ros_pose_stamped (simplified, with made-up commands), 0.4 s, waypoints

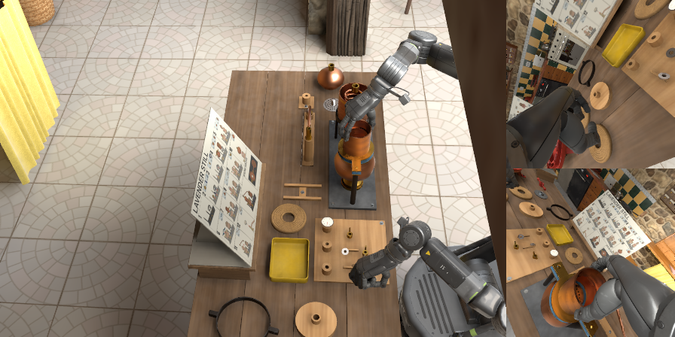R 462 -215 268, 3 1 -100, 94 34 4, 79, tips 16 -2 125, 24 92 126, 6 93 125, -10 43 56, -22 42 51. L 521 270 144, 6 34 -94, -98 19 0, 10, tips 17 -30 106, 18 -65 108, 6 -43 74, -10 -40 66, -22 -39 60. Base. Camera 830 1100 1636, -1 -66 -75, -99 8 -5
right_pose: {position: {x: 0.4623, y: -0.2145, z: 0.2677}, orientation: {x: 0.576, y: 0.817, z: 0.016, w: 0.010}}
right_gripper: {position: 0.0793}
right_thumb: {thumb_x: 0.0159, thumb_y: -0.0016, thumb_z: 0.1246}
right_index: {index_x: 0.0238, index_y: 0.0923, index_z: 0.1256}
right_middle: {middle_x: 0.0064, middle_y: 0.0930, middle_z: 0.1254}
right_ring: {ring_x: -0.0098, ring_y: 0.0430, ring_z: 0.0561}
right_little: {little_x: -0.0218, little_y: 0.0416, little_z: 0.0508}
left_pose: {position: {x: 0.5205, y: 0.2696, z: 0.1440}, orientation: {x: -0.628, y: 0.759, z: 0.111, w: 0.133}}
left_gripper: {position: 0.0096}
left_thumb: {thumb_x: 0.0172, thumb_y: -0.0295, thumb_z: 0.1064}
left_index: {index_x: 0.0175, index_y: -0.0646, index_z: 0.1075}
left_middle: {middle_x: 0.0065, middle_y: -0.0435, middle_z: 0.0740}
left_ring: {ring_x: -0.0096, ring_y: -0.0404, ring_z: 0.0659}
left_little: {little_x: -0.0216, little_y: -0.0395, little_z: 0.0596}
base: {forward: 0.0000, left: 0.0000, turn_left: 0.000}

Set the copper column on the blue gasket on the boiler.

right_pose: {position: {x: 0.4622, y: -0.2147, z: 0.2597}, orientation: {x: 0.576, y: 0.817, z: 0.016, w: 0.010}}
right_gripper: {position: 0.0647}
right_thumb: {thumb_x: 0.0165, thumb_y: 0.0354, thumb_z: 0.1226}
right_index: {index_x: 0.0213, index_y: 0.0714, index_z: 0.1255}
right_middle: {middle_x: 0.0063, middle_y: 0.0739, middle_z: 0.1232}
right_ring: {ring_x: -0.0099, ring_y: 0.0432, ring_z: 0.0561}
right_little: {little_x: -0.0214, little_y: 0.0417, little_z: 0.0507}
left_pose: {position: {x: 0.5206, y: 0.2697, z: 0.1439}, orientation: {x: -0.628, y: 0.759, z: 0.111, w: 0.133}}
left_gripper: {position: 0.0098}
left_thumb: {thumb_x: 0.0172, thumb_y: -0.0289, thumb_z: 0.1065}
left_index: {index_x: 0.0172, index_y: -0.0644, index_z: 0.1083}
left_middle: {middle_x: 0.0064, middle_y: -0.0436, middle_z: 0.0742}
left_ring: {ring_x: -0.0096, ring_y: -0.0405, ring_z: 0.0659}
left_little: {little_x: -0.0215, little_y: -0.0395, little_z: 0.0596}
